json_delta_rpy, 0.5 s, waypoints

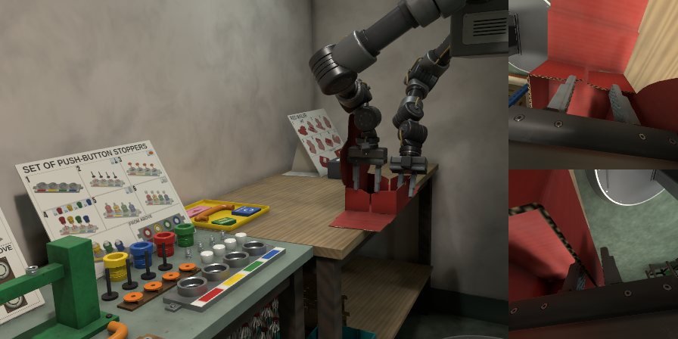R 292 -67 778, -1 47 -88, -100 -1 0, 24. L 377 67 825, 3 0 -100, 100 1 3, 53. Base. Camera -69 1464 1160, 51 -84 -18, -86 -51 -5

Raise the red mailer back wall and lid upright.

{"right": {"position": {"x": 0.9, "y": -11.6, "z": 31.3}, "rotation": {"roll": 0.0, "pitch": 0.0, "yaw": -0.1}, "grip": 0.36}, "left": {"position": {"x": -4.5, "y": 0.0, "z": -10.4}, "rotation": {"roll": 0.0, "pitch": 1.9, "yaw": -0.2}, "grip": 0.47}}
